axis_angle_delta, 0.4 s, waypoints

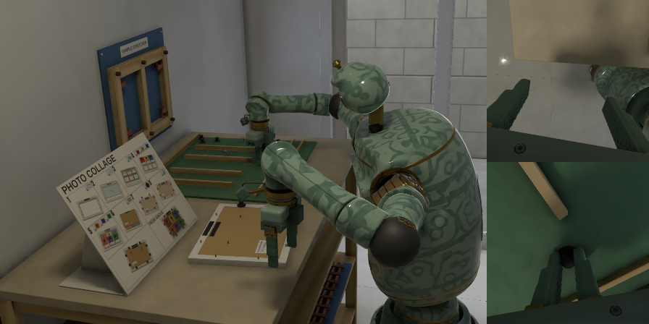R 473 -497 24, 0 0 -100, -56 -83 1, 15. L 401 363 131, 1 0 -100, -42 -91 0, 86. Base. Camera 384 1579 791, 7 -94 -35, -100 -5 -6

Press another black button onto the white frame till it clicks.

right position: 0.0 0.0 0.4; gripper: 0.0
left position: 0.0 0.0 0.0
base: 0.0 0.0 0.0
